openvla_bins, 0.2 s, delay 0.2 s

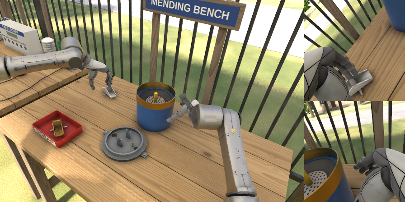R 100 45 868, -61 28 75, 61 -43 66, 104, tips 9 -10 133, 25 112 135, 6 113 135, -11 113 131. L -247 -75 1029, -9 79 61, -84 27 -47, 60, tips 12 -13 134, 25 -88 135, 7 -89 135, -11 -90 131. Base. Camera 640, 5 -80 -59

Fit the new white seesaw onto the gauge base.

128 128 128 128 128 128 255 128 128 128 128 128 128 128 128 128 128 128 128 134 123 136 132 126 128 149 128 128 128 128 128 128 128 128 128 128 128 128 128 128 128
